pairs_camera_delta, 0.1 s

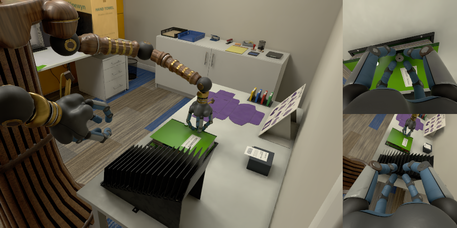R -212 34 732, 37 18 91, 65 65 -39, 28, tips 0 -23 178, 24 1 179, 0 24 179, -24 0 179. L 161 83 1430, -5 85 52, 100 4 3, 37, tips 0 28 179, 29 0 178, 0 -28 179, -28 1 179. Base. Camera 896, 6 -85 -53

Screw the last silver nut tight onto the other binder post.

R: position x=+0 y=+0 z=+0 grip=-1 thumb thumb_x=+0 thumb_y=+0 thumb_z=+0 index index_x=+0 index_y=+0 index_z=+0 middle middle_x=+0 middle_y=+0 middle_z=+1 ring ring_x=+0 ring_y=+0 ring_z=+0 | L: position x=+1 y=-7 z=-4 grip=+8 thumb thumb_x=+0 thumb_y=+6 thumb_z=+0 index index_x=+5 index_y=+0 index_z=+0 middle middle_x=+0 middle_y=-6 middle_z=+0 ring ring_x=-6 ring_y=-1 ring_z=+0 | base forward=+0 left=+0 turn_left=+0.0
